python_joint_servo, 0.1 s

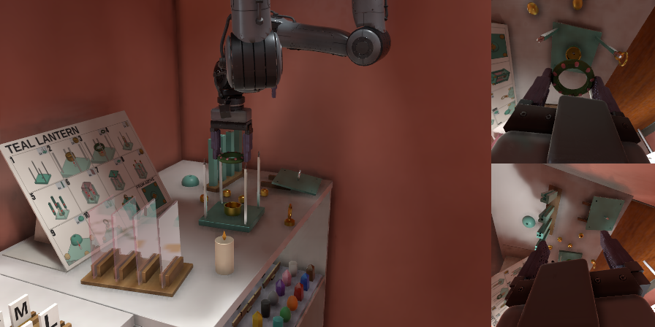R joints -11 6 -2 114 25 -103 32, 360 -289 290, 0 0 -100, -80 -60 0, 94. L joints -9 6 -54 95 35 -84 -55, 241 5 179, -1 0 -100, -96 -28 1, 74. Torso joints 786. Base. Camera -463 950 522, 55 -78 -30, -82 -57 0
right.servo_j([-0.193, 0.104, -0.035, 1.981, 0.432, -1.803, 0.558])
right.gripper.move(0.094)
left.servo_j([-0.155, 0.106, -0.935, 1.665, 0.617, -1.472, -0.959])
left.gripper.move(0.074)
torso.move(0.786)
base.move(0.000, 0.000, 0.000)

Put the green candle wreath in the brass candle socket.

left.servo_j([-0.201, 0.035, -0.834, 1.521, 0.539, -1.318, -0.981])
left.gripper.move(0.064)
